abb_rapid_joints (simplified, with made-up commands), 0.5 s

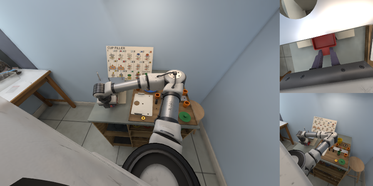R joints 2 95 -99 122 -105 80 94, 505 379 837, 22 13 -97, 48 -88 -1, 23. Torso joints 608. Base. Camera 242 33 1398, 61 28 -74, 41 -91 0
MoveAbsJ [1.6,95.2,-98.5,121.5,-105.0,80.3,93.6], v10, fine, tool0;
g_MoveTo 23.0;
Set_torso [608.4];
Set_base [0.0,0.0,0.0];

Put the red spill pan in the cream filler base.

MoveAbsJ [1.1,94.8,-98.7,117.4,-104.8,79.3,90.1], v50, fine, tool0;
g_MoveTo 14.7;
